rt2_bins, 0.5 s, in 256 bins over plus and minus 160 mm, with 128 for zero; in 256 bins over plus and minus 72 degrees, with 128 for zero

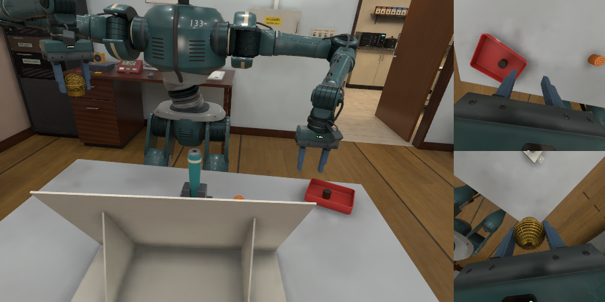R 328 -243 311, 1 1 -100, 79 -62 0, 53. L 339 440 126, 1 0 -100, 1 -100 0, 50. Base. Camera 1036 227 506, -89 -5 -45, -8 100 5

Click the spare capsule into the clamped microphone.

0 128 128 128 128 128 128 153 152 44 168 128 128 128 138 128 128 128
